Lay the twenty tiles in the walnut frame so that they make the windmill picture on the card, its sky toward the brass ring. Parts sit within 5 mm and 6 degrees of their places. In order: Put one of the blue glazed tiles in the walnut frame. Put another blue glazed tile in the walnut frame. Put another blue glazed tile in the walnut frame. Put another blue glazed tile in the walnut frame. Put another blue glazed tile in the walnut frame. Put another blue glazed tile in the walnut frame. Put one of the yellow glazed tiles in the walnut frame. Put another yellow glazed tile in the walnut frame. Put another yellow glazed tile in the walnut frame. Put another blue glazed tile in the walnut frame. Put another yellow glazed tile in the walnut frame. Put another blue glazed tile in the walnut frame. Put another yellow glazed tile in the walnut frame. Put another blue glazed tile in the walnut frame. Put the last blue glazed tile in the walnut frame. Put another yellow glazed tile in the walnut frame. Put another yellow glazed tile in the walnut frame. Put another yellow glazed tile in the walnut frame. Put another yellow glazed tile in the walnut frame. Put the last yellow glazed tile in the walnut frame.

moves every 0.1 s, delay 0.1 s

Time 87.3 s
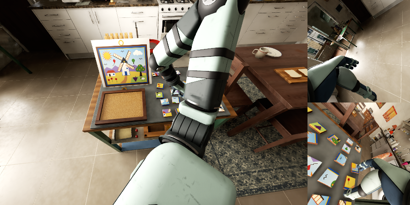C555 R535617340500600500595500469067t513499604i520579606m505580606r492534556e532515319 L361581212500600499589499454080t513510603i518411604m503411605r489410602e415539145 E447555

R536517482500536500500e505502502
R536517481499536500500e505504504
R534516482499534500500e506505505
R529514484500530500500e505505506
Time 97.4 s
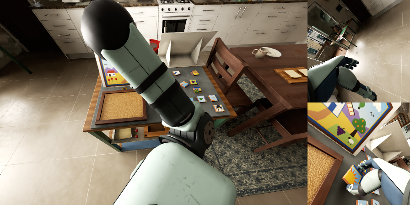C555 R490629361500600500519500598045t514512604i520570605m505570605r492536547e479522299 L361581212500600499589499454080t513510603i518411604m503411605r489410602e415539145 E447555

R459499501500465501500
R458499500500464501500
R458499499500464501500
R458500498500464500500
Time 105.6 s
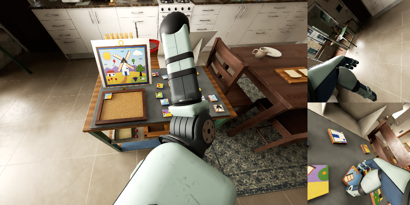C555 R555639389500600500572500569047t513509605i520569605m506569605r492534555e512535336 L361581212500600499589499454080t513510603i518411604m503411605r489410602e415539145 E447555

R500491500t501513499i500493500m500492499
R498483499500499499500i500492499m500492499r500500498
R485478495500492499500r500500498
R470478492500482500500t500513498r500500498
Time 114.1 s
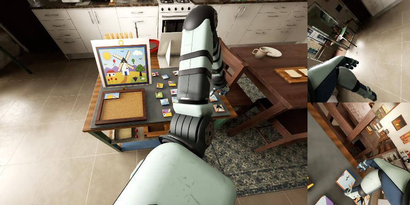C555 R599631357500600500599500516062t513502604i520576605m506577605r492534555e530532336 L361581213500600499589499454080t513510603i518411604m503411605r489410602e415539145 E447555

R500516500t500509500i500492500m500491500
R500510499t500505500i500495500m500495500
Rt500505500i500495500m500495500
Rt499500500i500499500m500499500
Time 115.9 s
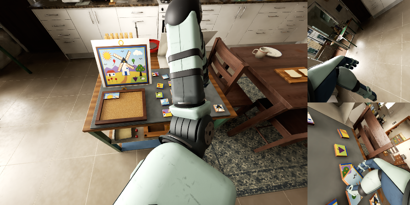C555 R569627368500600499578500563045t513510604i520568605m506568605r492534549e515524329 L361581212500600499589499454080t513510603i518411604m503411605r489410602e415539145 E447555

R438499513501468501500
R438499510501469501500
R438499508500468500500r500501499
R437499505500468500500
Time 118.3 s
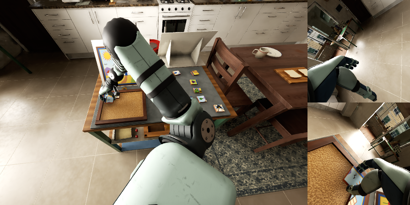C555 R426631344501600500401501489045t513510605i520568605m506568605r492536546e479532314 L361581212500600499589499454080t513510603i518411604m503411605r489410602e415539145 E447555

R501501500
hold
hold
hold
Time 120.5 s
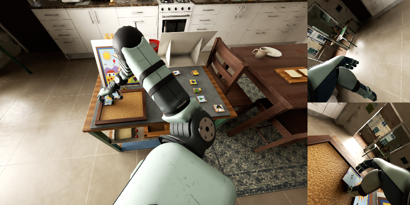C555 R422635344482598498402482488052t513506605i520571605m506571605r492536546e480538321 L361581212500600499589500454080t513510603i518411604m503411605r489410602e415539145 E447555

hold
hold
R501500500
R501500500t500501500
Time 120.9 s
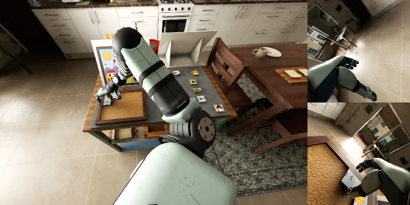C555 R420635344481598497403481488057t513503604i520573605m506573605r492536547e480539322 L361581212500600499589499454080t513510603i518411604m503411605r489410602e415539145 E447555

hold
Rt500502500
R503498500t500499500i500503500m500503500r500498503
R506494500r500499504
R516489502500503500500i500503500r500499504
R529484505500509500500t500499500r500499505
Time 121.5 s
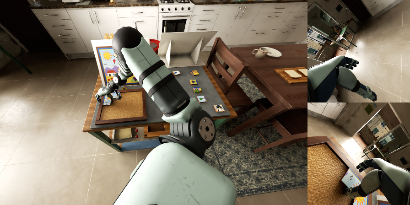C555 R421634344481598498403481488059t512503604i520575605m506575605r492535550e481538321 L361581212500600499589499454080t513510603i518411604m503411605r489410602e415539145 E447555

R543483507500515500500r500499504
R554488509500520500500
R561494511500523498500r500500502
R563498512499525497500
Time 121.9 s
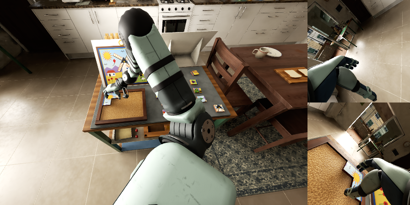C555 R437628347481598502402481508061t512502604i520577605m506576605r492534554e489528320 L361581212500600499589499454080t513510603i518411604m503411605r489410602e415539145 E447555

R563500512498525496500e518485496
R563501513498525495500e515488496
R562500513498525494500e515489497
R562500513497525494500e516490498
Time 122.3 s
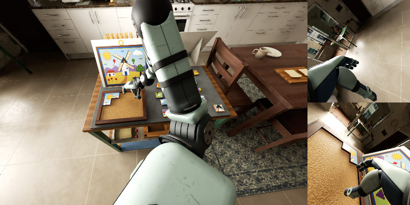C555 R463627353487599506411486543061t512502604i520577605m506576605r492534556e497521319 L361581212500600499589499454080t513510603i518411604m503411605r489410602e415539145 E447555

R563500513496525494500e516492499
R562501513495524495500e516495500
R562500513496524496500e516497502
R563500514496525497500e517499504
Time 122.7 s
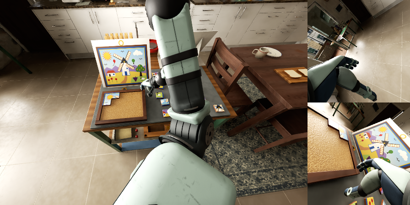C555 R489628359497600503431495572061t512502604i520577605m506576605r492534556e505518319 L361581212500600499589499454080t513510603i518411604m503411605r489410602e415539145 E447555

R563500513497525498500e518500507
R562501513499525499500e520502509
R558502512500523499500e519504509
R550503510500520500500e515505508
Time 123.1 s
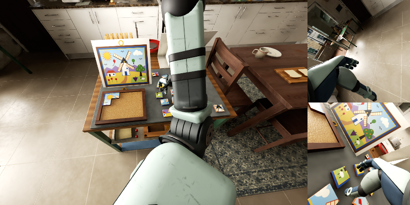C555 R515628365500600500461500592061t512502604i520577605m506576605r492534556e514518321 L361581212500600499589499454080t513510603i518411604m503411605r489410602e415539145 E447555

R538503508500515500500
R526502506500510500500
R516501503500506499500
R508501501
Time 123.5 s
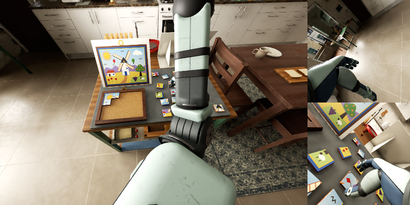C555 R532628368500600500483500599061t512502604i520577605m506576605r492534556e519519324 L361581212500600499589499454080t513510603i518411604m503411605r489410602e415539145 E447555

R503500500500501500500
hold
hold
hold
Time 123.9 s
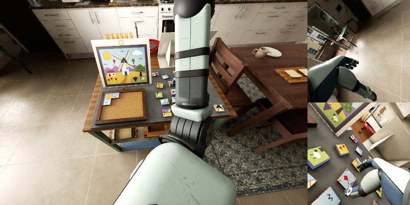C555 R534629369500600500486500599061t512502604i520577605m506576605r492534556e520520325 L361581212500600499589499454080t513510603i518411604m503411605r489410602e415539145 E447555

hold
R500500499
hold
R500500499
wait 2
R501513501500501500500
R502525502t500502500i500498500m500498500
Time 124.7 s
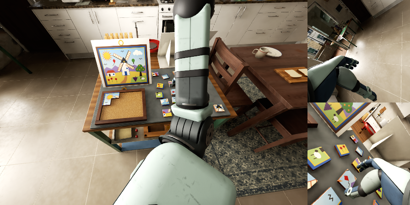C555 R534629369500600500486500599061t512502604i520577605m506576605r492534556e520520325 L361581212500600499589499454080t513510603i518411604m503411605r489410602e415539145 E447555

R502525502t500505500i500494500m500495500
R502518501t500509500i500491500m500491500
R501508499t500505500i500494500m500495500
R501502499t500504500i500495500m500495500
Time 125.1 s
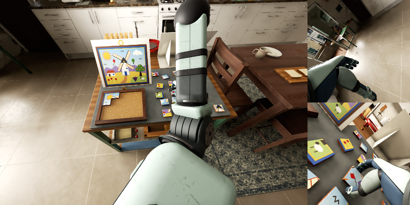C555 R534639369500600500487500599050t513508604i520570605m506570605r492534556e522527331 L361581212500600499589499454080t513510603i518411604m503411605r489410602e415539145 E447555

R500500499t500501500i500499500m500499500
Rt500506500i500497500m500497500r500500499
Rt501512499i499495500m500495499r500500497
Rt501514499i499494500m500494499
R501498499t501514499i499493500m500493499
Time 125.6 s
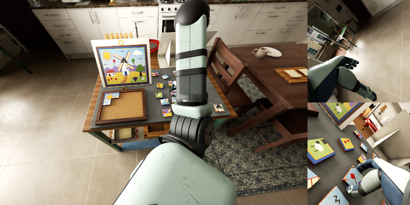C555 R534639370500600500487500599046t512509605i520568605m506569605r492534555e522527332 L361581212500600499589499454080t513510603i518411604m503411605r489410602e415539145 E447555

R501491499i500492499r500500498
R498483500500502500500m499493499r500500498
R486478500500507500500r500500498
R471476500500514500500
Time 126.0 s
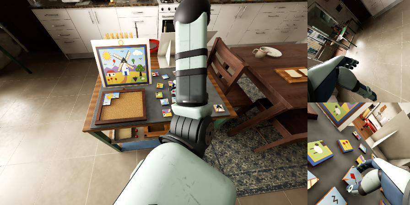C555 R534635369500600500488500599045t513510605i520568605m506568605r492534552e520525330 L361581212500600499589499454080t513510603i518411604m503411605r489410602e415539145 E447555

R455481499500520499500t501514498r500500498e437486464
R445487497500524499500e435493459
R442491497501527499500e432505455
R441495495501530499500r500501498e433515453
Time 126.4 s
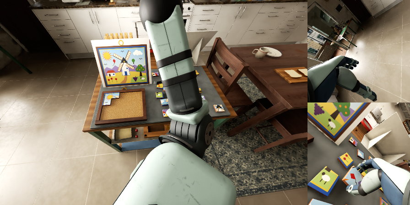C555 R516628369500600499513501599045t513510605i520568605m505568605r492534550e498519316 L361581213500600499589499454080t513510603i518411604m503411605r489410602e415539145 E447555

R440498492501530500500
R438499490501530500500e467513470
R439500488500530500500e484509487
R439499486500530501500r500501499e488511496
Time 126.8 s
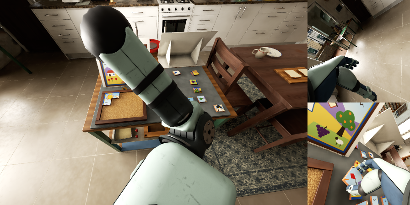C555 R490627366501600500553500585045t513510605i520568605m505568605r492535548e476525299 L361581212500600499589499454080t513510603i518411604m503411605r489410602e415539145 E447555

R441499482500530501500e484516497
R442499479500529500500
R442500476500529500500
R445501475500529500500
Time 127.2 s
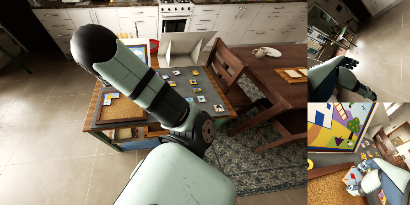C555 R464627358500600500584500555045t513510605i520568605m505568605r492536547e470531297 L361581212500600499589500454080t513510603i518411604m503411605r489410602e415539145 E447555

R451503477499526500500
R459506480499521501500
R472509485499515501500
R483510489500510500500
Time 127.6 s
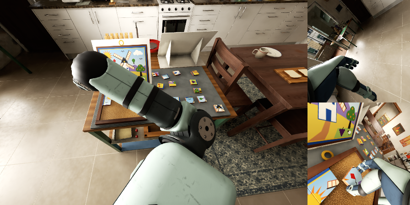C555 R443629348500600500598500521045t513510605i520568605m505568605r492536547e462543298 L361581212500600499589499454080t513510603i518411604m503411605r489410602e416539145 E447555

R492507495500505500500
R498504498
hold
hold
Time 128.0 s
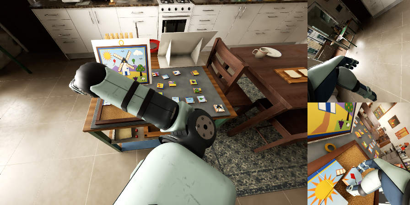C555 R438632345501600500599499512045t513510605i520568605m505568605r492536547e460549298 L361581212500600499589499454080t513510603i518411604m503411605r489410602e416539145 E447555

hold
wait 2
R502499501t500514498i499493499m501494498
R503499501
hold
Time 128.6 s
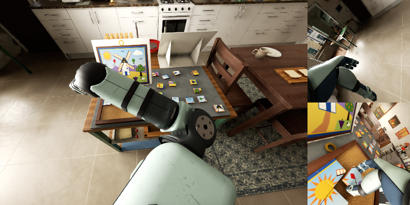C555 R438632345500600500599500512045t512510604i520567605m506568605r492536547e460549298 L361581212500600499589499454080t513510603i518411604m503411605r489410602e416539145 E447555

hold
hold
R500506499500500501500
R500511499500500502500
R500511502
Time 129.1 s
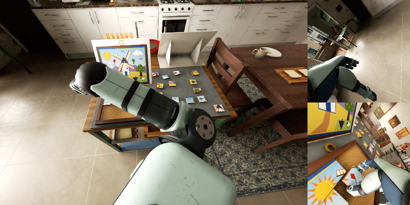C555 R438633345500600500599500512045t512510604i520567605m506568605r492536547e460549299 L361581212500600499589499454080t513510603i518411604m503411605r489410602e415539145 E447555

R500507504t501510499i499495500m499495500
Rt500503500i500498500m500498500
R501500501500500501500t500499500i500501500m500501500
R501497500500500508500
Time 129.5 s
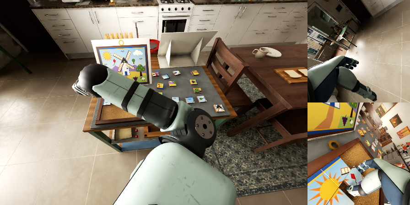C555 R437637346499600500599501512046t512509604i520568605m506568605r492536547e460552300 L361581212500600499589499454080t513510603i518411604m503411605r489410602e416539145 E447555

R500495499499500514500t500499500i500501500m500501500
R495494498498500513500i500501500m500501500
R490496498499500509500t500497500i500503500m500503500
R489498498t500496500i500504500m500504500r500500501
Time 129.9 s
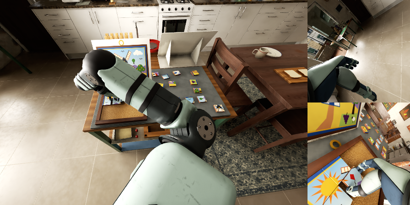C555 R436635346484599498598516512049t512508604i520569605m506570605r492536547e465544305 L361581212500600499589500454080t513510603i518411604m503411605r489410602e415539145 E447555

R491499499
R496500500
R499500500499499501500
Rm500498500
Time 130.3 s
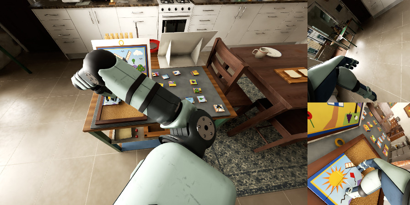C555 R432635345482598498598519512058t512504604i520575605m506575605r492536548e465545305 L361581212500600499589499454080t513510603i518411604m503411605r489410602e416539145 E447555

hold
R501499500t501498500i500501500m500500499r500499502
R504497500i500502500m500501500r500499504
R509493501m500502500r500498505
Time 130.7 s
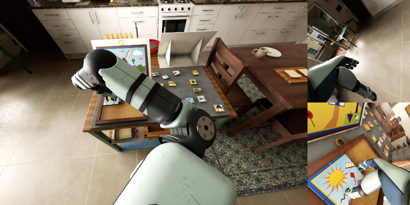C555 R432635345481598497597519512059t512503604i520575605m506575605r492536548e465544305 L361581212500600499589499454080t513510603i518411604m503411605r489410602e415539145 E447555

R521487501r500499505
R535482501m499501500r500499504
R549484501
R558490502500500499500
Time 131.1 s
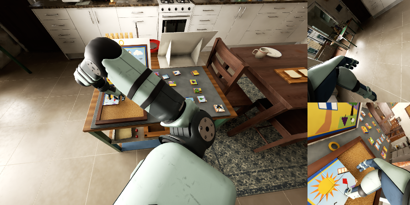C555 R440630346481598498597520512061t512502604i520577605m506577605r492534554e470536306 L361581212500600499589499454080t513510603i518411604m503411605r489410602e416539145 E447555

R563495502500500498500
R563498502501500497500e524480504
R563500502501500496500
R562500502500500495500
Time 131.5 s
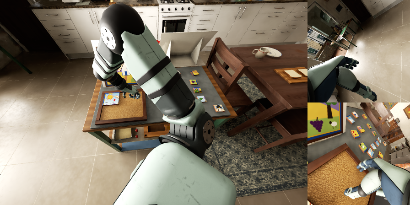C555 R464628347482598498598518512062t512502604i520577605m505577605r492533555e483524309 L361581212500600499589499454080t513510603i518411604m503411605r489410602e415539145 E447555

R562500503500500494500
R563500503501500494500
R562500502501500494500
R562499502500500494500
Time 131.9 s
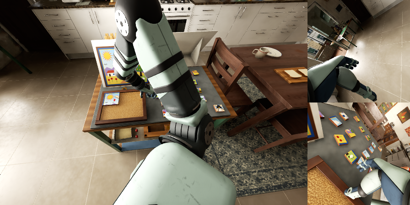C555 R490628348490599499599510512062t512502604i520577605m505577605r492533555e491519311 L361581212500600499589499454080t513510603i518411604m503411605r489410602e415539145 E447555

R562500502500500494500
R562500502500500495500
R562500502501500496500
R562500502
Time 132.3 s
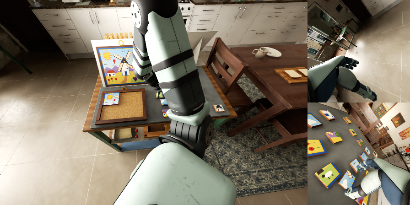C555 R516628349497600499599503512062t512502604i520577605m505577605r492533555e499517314 L361581212500600499589499454080t513510603i518411604m503411605r489410602e415539145 E447555

R562501502500500499500
R560501502
R553502502
R544503501
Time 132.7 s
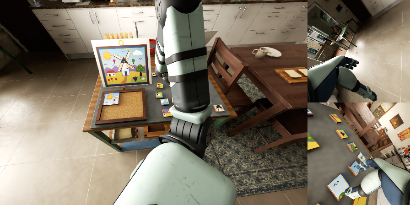C555 R542628351499600500599501512062t512502604i520577605m505577605r492533555e511517320 L361581212500600499589499454080t513510603i518411604m503411605r489410602e415539145 E447555

R531503501
R520502500
R511501500
R505500500500501500500
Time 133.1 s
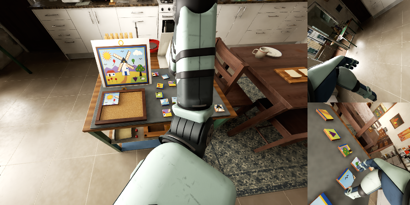C555 R556629351500600500599500512062t512502604i520577605m505577605r492533555e519518323 L361581212500600499589499454080t513510603i518411604m503411605r489410602e415539145 E447555

hold
hold
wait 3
R500500499
hold
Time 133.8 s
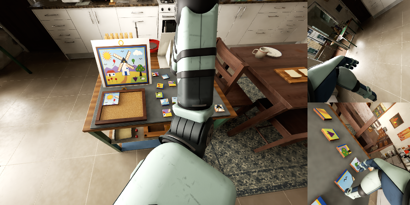C555 R557629351500600500599500511062t512502604i520577605m505577605r492533555e520518323 L361581212500600499589499454080t513510603i518411604m503411605r489410602e415539145 E447555

hold
hold
R500514500500501500500
R499526500t500502500i500497500m500498500
R500527500500501500500t500506500i500494500m500495500
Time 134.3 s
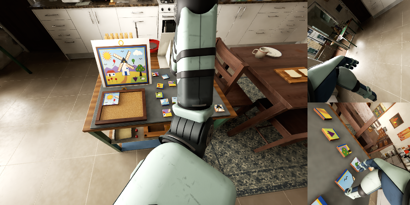C555 R557631352500600500599500511062t512502604i520577605m505577605r492533555e519520325 L361581213500600499589500454080t513510603i518411604m503411605r489410602e415539146 E447555

R500519501t500509500m500491500
R500509500t500505500i500494500m500495500
Rt500505500i500495500m500495500
Rt500501500i500499500m501500500
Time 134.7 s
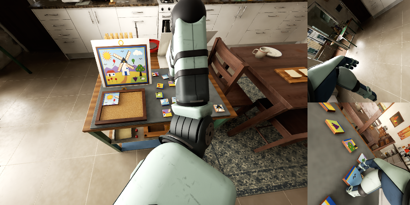C555 R557639351500600500600500510049t513509604i520571605m505570605r492533555e519527331 L361581212500600499589499454080t513510603i518411604m503411605r489410602e415539145 E447555

R501500499t500506500i500498500m500498500
Rt501511499i500496500m500496499r500500498
Rt501514499i499494500m500494499
R501498500t501512499r500500497
R501491500t501513498i499492499m500492499
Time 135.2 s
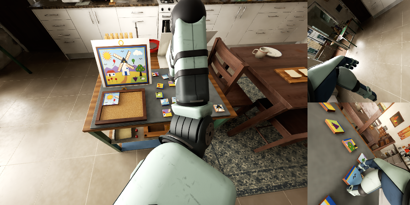C555 R557640351500600500600500510046t513511604i520569605m505569605r492534554e519527332 L361581212500600499589499454080t513510603i518411604m503411605r489410602e415539145 E447555

R499482500r500500498
R487477500r500500498
R472476501r500500498
R457480503
